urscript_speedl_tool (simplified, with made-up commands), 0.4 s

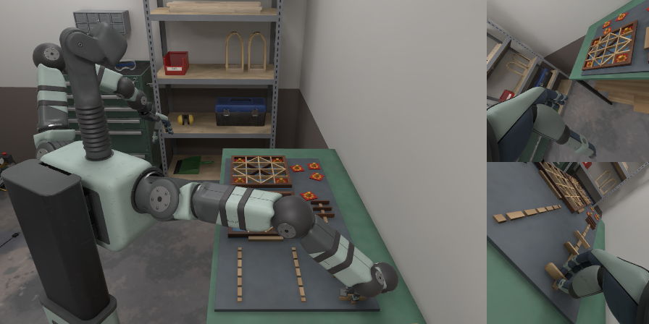R 316 805 682, 0 100 0, 0 0 100, 5, tips 13 33 103, 20 51 104, 5 49 104, -8 34 52. L -312 581 1255, 0 100 0, -49 0 -87, 81, tips 13 10 103, 18 -89 104, 3 -89 105, -11 -90 102. Base. Camera 834, 0 48 88, 100 -1 0

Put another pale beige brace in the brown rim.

right: speedl(in_tool([0.000, 0.002, -0.012, 0.00, 0.00, 0.00]), a=5)
right: rq_move(251)
right: set_thumb([0.000, 0.000, 0.000])
right: set_index([0.000, -0.002, 0.000])
right: set_middle([0.000, 0.000, 0.000])
right: set_ring([0.000, 0.002, -0.006])
left: speedl(in_tool([0.000, 0.000, 0.000, 0.00, 0.00, 0.00]), a=5)
left: rq_move(0)
left: set_thumb([0.000, 0.000, 0.000])
left: set_index([0.000, 0.000, 0.000])
left: set_middle([0.000, 0.000, 0.000])
left: set_ring([0.000, 0.000, 0.000])
set_base([0.000, 0.000, 0.000])
